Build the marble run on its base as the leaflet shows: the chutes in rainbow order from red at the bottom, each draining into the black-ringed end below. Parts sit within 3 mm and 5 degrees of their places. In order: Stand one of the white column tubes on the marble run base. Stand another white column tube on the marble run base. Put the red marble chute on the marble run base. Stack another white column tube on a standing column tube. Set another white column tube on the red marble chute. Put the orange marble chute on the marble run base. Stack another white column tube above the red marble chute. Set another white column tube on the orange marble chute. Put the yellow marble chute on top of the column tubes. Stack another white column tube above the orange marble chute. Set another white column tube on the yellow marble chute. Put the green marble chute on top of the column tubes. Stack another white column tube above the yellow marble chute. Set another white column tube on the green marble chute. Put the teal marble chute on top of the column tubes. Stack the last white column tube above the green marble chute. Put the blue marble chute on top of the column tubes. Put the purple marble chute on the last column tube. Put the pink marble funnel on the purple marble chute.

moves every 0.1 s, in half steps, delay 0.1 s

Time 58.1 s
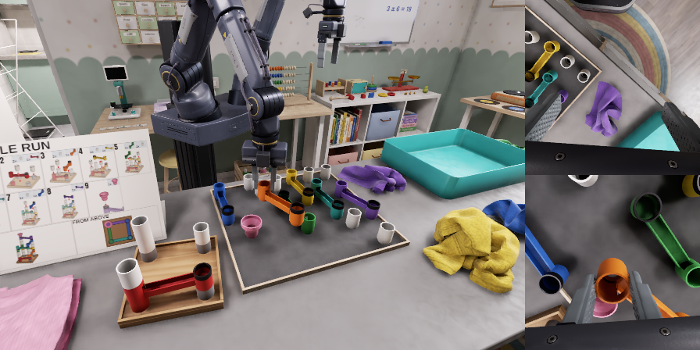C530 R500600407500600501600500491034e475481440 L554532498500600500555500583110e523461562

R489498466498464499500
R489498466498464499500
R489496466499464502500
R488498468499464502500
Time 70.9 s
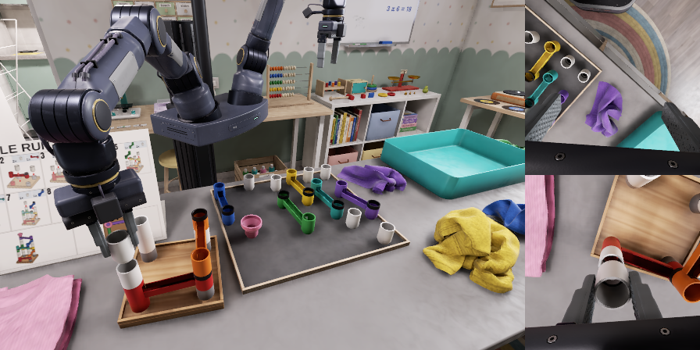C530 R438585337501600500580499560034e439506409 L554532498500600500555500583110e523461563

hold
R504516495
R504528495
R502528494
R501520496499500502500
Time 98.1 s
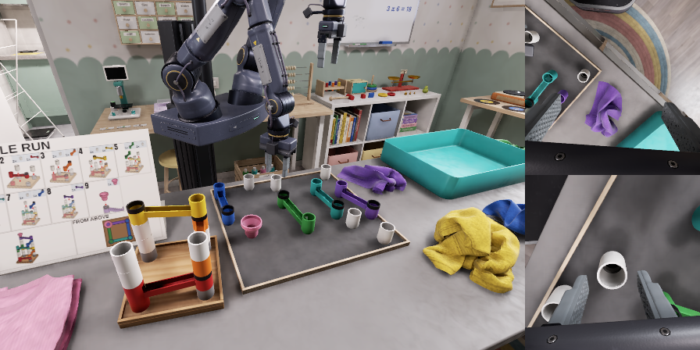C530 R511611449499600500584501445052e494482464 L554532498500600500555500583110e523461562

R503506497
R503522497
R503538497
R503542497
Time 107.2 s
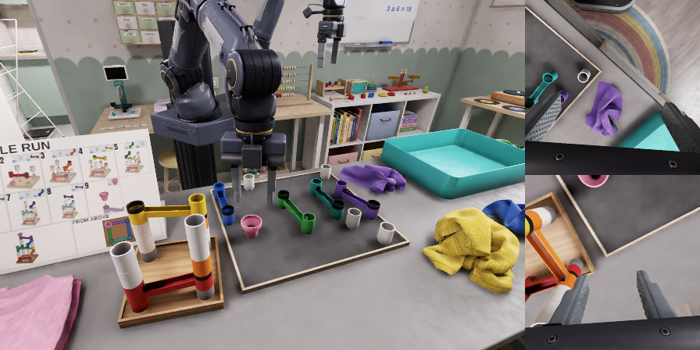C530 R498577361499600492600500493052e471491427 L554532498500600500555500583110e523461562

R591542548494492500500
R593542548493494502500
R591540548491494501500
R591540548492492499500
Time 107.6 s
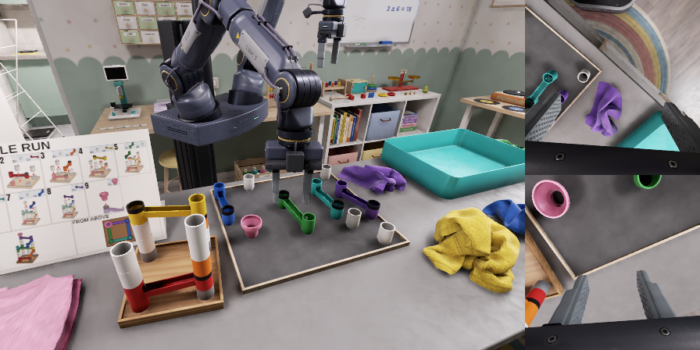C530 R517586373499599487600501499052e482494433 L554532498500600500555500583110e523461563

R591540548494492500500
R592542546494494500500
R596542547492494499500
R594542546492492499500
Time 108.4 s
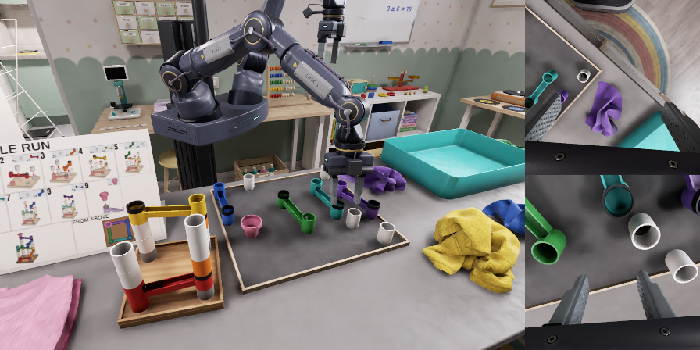C530 R556603396502597476599500510052e505511448 L554532498500600500555500583110e523461563

R537542509
R519528500
hold
hold
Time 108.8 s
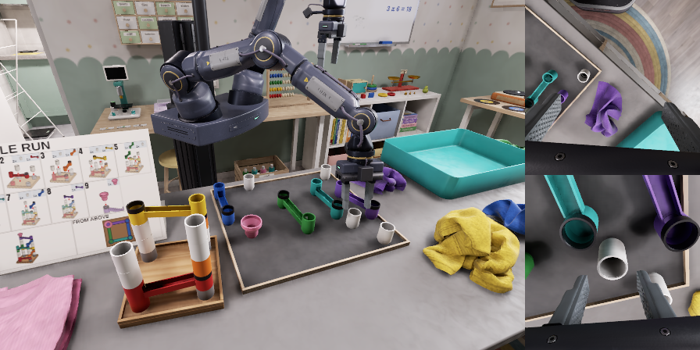C530 R564611400503597474599500512052e509520451 L554532498500600500555500583110e523461563

hold
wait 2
R506506494
hold
hold
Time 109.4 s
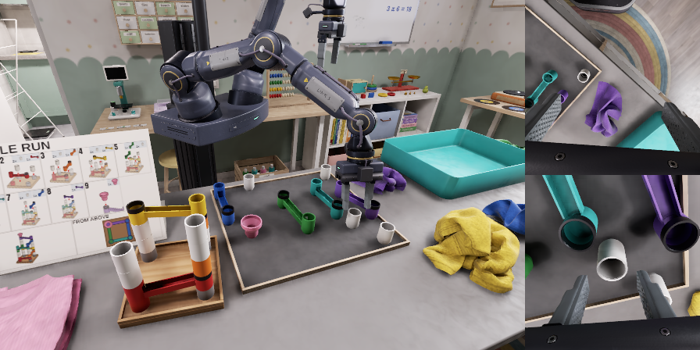C530 R564611400503597474599500512052e509520451 L554532498500600500555500583110e523461563

hold
R508522494
R508540494
R508546494
R508542494
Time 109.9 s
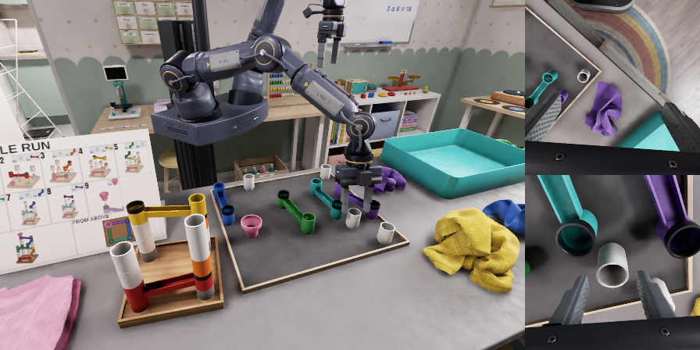C530 R564615400503597474599500512052e510523451 L554532498500600500555500583110e523461563

R508530494
R508518494
hold
hold
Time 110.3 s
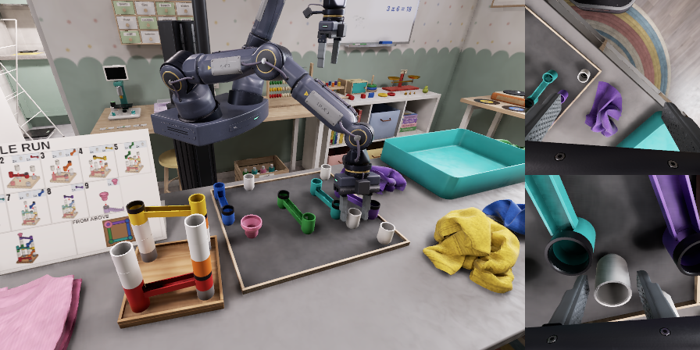C530 R564621400503597474599500512052e510527450 L554532498500600500555500583110e523461563

R508506494500498500478
hold
hold
hold
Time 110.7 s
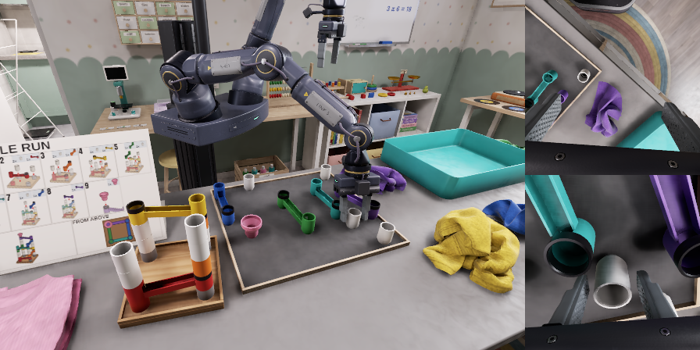C530 R564621400504597474599500513052e510527450 L554532498500600500555500583110e523461563

hold
hold
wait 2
R508480494
R506452494
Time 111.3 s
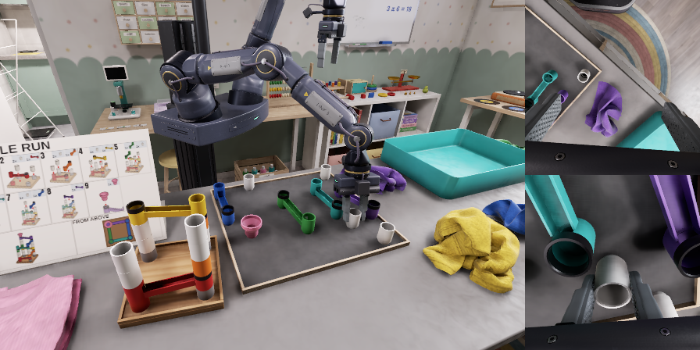C530 R564621400504597475599500513035e510526450 L554532498500600500555500583110e523461563

R496426492
R482418491
R453430483499502502500
R425452477
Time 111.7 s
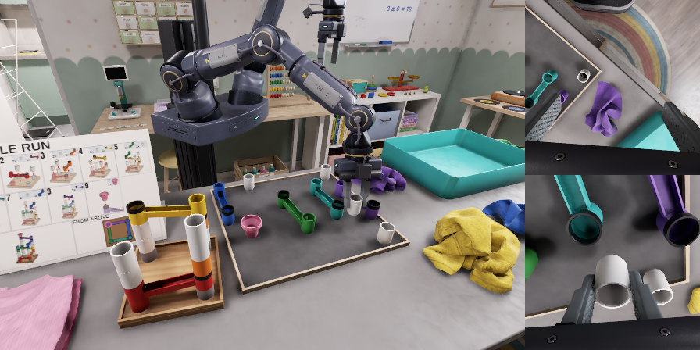C530 R561606400504597474599499513035e507514451 L554532498500600500555500583110e523461563

R411468475
R408472473
R406476473
R406476473
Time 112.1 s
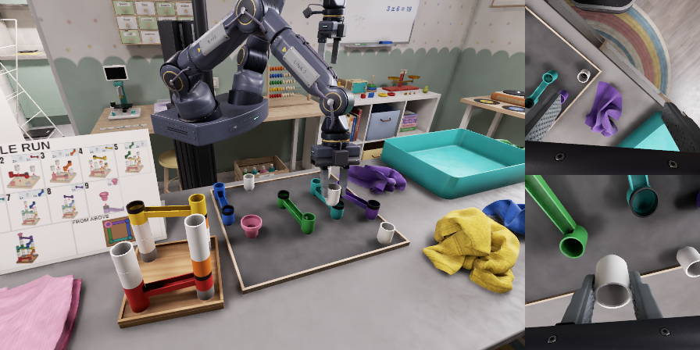C530 R542597395504596474599500512035e498496449 L554532498500600500555500583110e523461563

R406474473
R406472473
R406472473
R406474473
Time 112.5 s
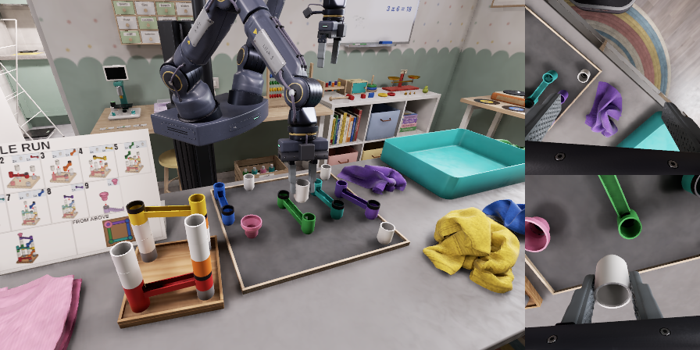C530 R521590390504596474599500512035e485484446 L554532498500600500555500583110e523461563

R408474473
R410472472
R406472471
R406472473
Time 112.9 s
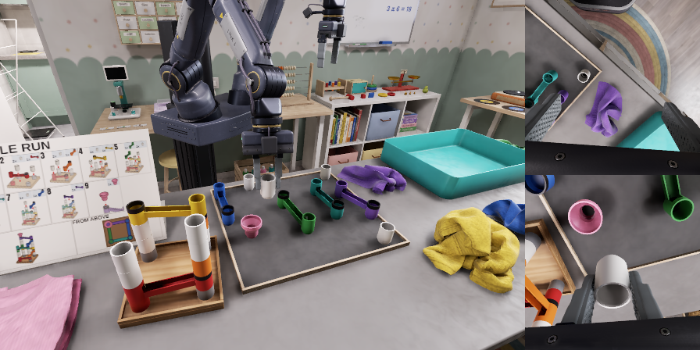C530 R500584384503596474599500512035e471476443 L554532498500600500555500583110e523461562

R406472473
R406472473
R406472473
R411474475
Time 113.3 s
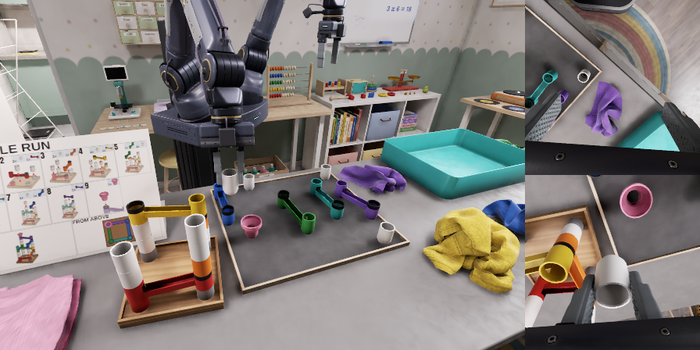C530 R479577379503597474599500512035e456470442 L554532498500600500555500583110e523461562

R437490482
R459504485
R483508489
R498504495
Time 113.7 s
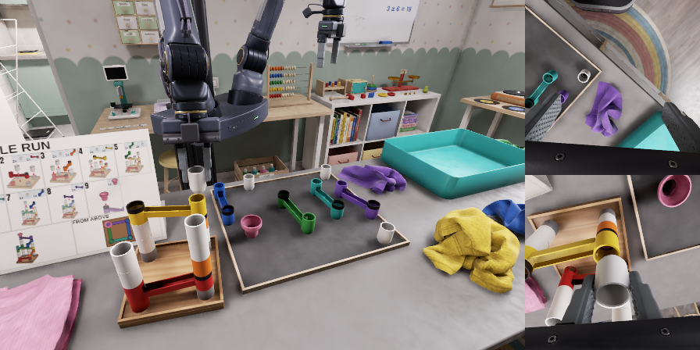C530 R463575375503597474599500512035e447468442 L554532498500600500555500583110e523461562

hold
hold
hold
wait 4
R501514498
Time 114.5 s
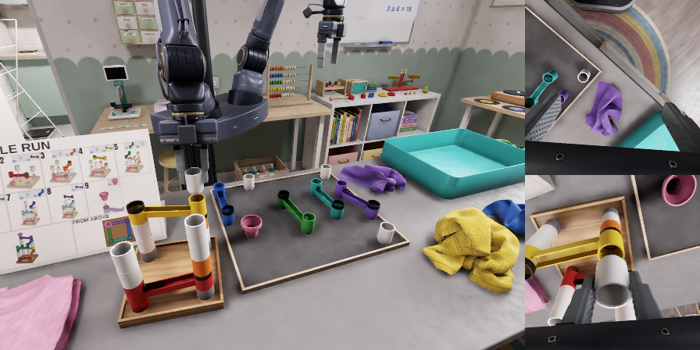C530 R463575374503597474599500512035e447468441 L554532498500600500555500583110e523461562

R501526498
R503526497
R503520499
R503516499
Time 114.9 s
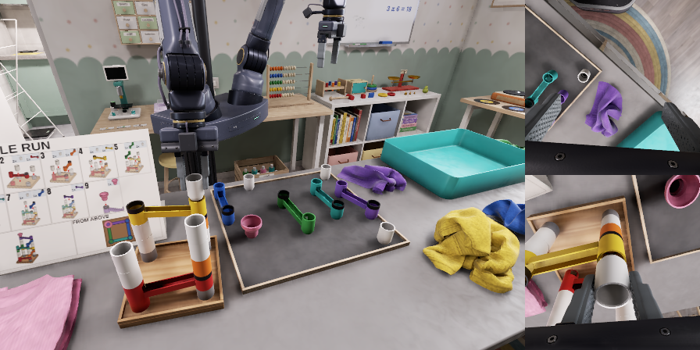C530 R463579374503597474599500512035e448470440 L554532498500600500555500583110e523461562

R503514499
R503510499
hold
hold
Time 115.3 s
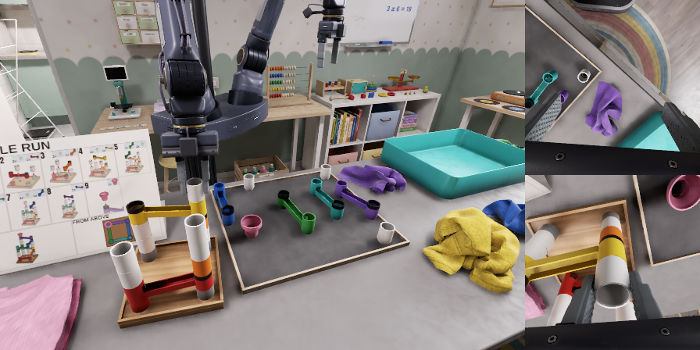C530 R463582375503597474599500512035e449471438 L554532498500600500555500583110e523461562

hold
R503502497500500500513
hold
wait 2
R501500498
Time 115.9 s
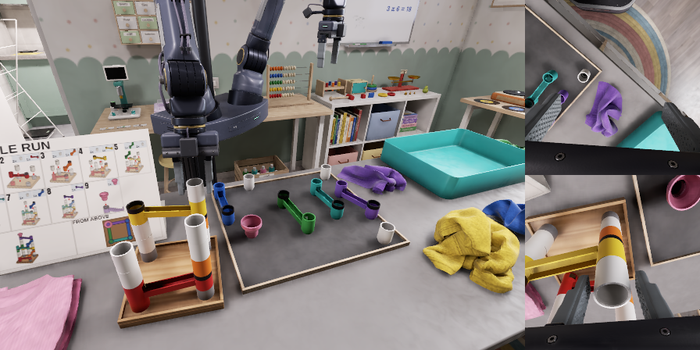C530 R463582374503597474599500512048e449471438 L554532498500600500555500583110e523461562

hold
R503488499
R503466499
R509442499
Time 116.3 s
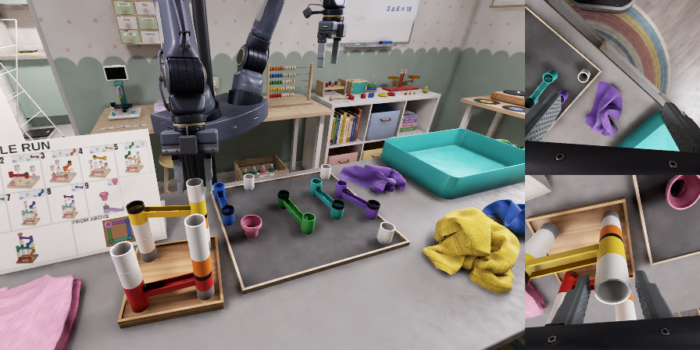C530 R463579374503597474599500512048e449470439 L554532498500600500555500583110e523461562

R520424503502502501500
R543432509504508501504
R574462518506516502500
R594500523510522501500
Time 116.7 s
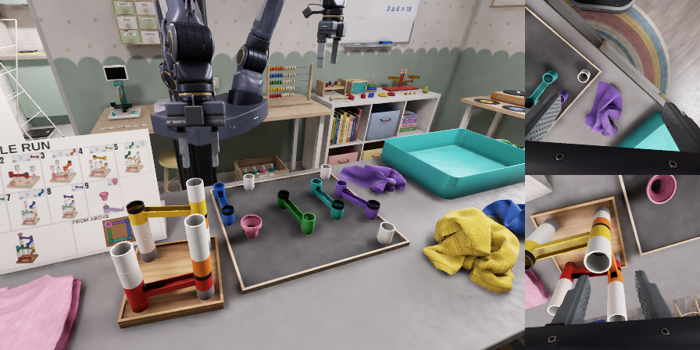C530 R472565377502597476600500506048e449466446 L554532498500600500555500583110e523461562

R594528523510524501500
R589546524509524499500
R586558522509526499500
R582562521509526499500
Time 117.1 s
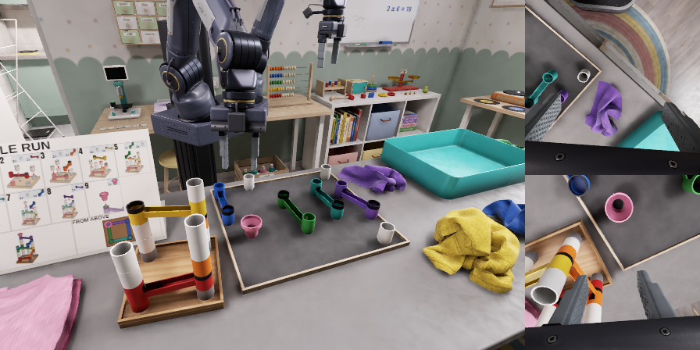C530 R489572383498599483599500490052e460470444 L554532498500600500555500583110e523461562

R582562521509524499500
R584564521510524497500
R582564521508524496500
R582564519508524496500
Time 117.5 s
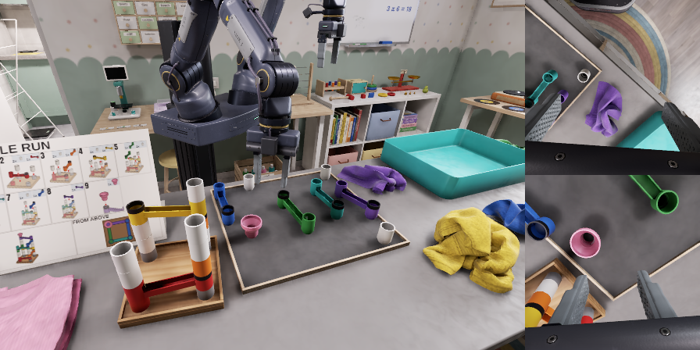C530 R506585388497600491596500471052e476480441 L554532498500600500555500583110e523461563

R586564520508524496500
R584564520508524496500
R582564519508524494500
R565560515506518496500
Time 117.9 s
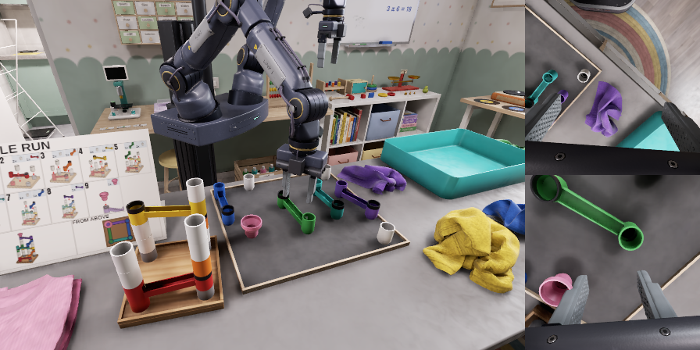C530 R524599393498600497589500454052e489493440 L554532498500600500555500583110e523461563

R540552506503510497500
R521538501
R510518497501502498500
hold
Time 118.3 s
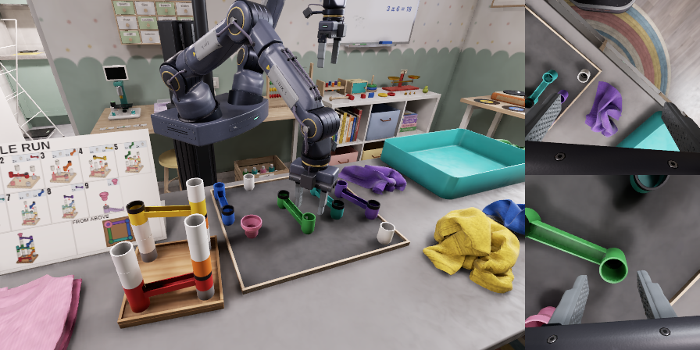C530 R531608396500600500585500448052e495503439 L554532498500600500555500583110e523461563

hold
R503504497
R504514495
R504530495
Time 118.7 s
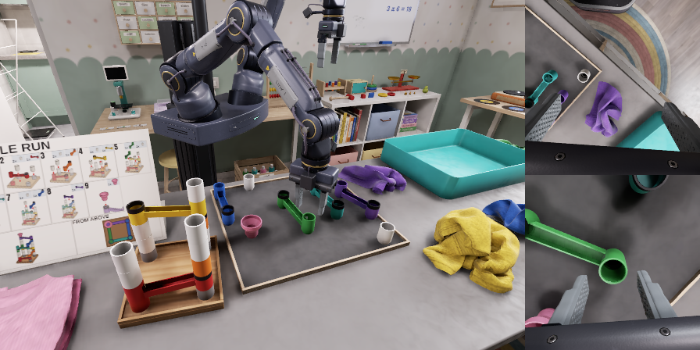C530 R531609396500600500585500447052e495504438 L554532498500600500555500583110e523461563

R505542493
R506546494
R506536496
R503522497
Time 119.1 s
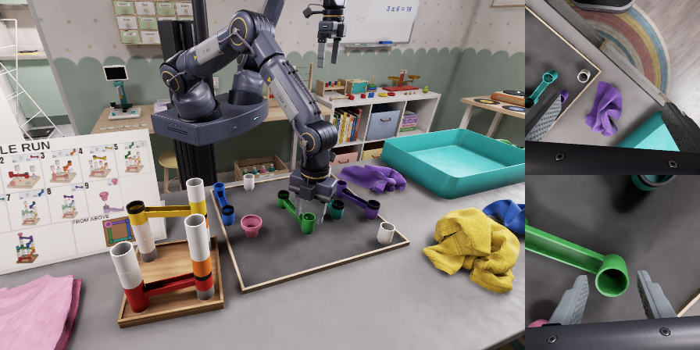C530 R531617395500600500585500447052e496509437 L554532498500600500555500583110e523461563

R503510497
hold
R506504496
R506504496500500500478
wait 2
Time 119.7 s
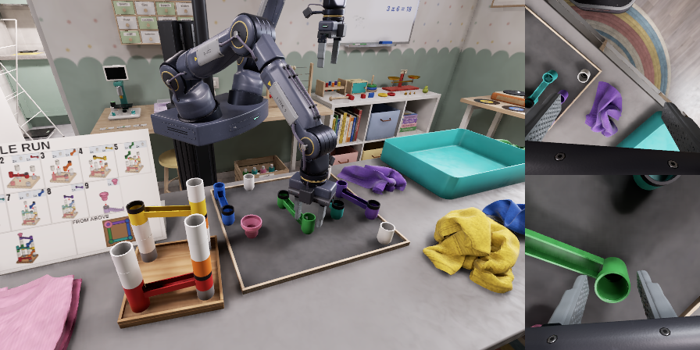C530 R531619396500600500585500448052e497510436 L554532498500600500555500583110e523461563

hold
hold
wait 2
R504504495499500502494
hold
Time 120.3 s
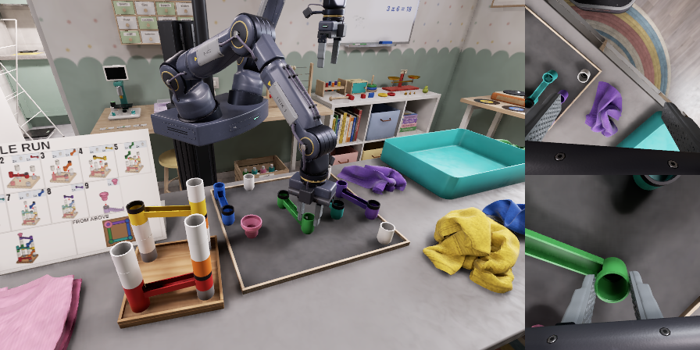C530 R531618396501600500585500447035e497510436 L554532498500600500555500583110e523461563

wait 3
R504506495
hold
hold
R504480495
R504450495
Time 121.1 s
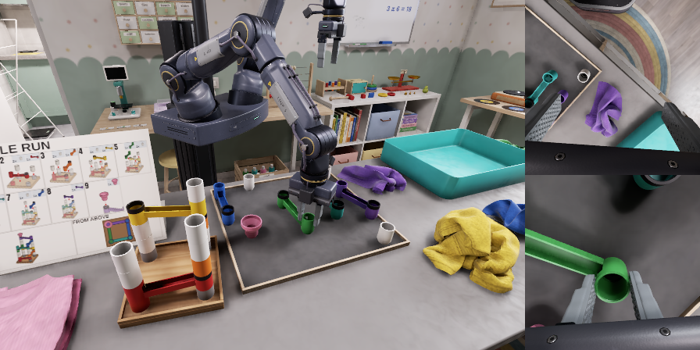C530 R531618395500600500585500448035e497511437 L554532498500600500555500583110e523461563

R502422494500498500500
R494412494502494501500
R486422493502482501500
R476440489500468500500
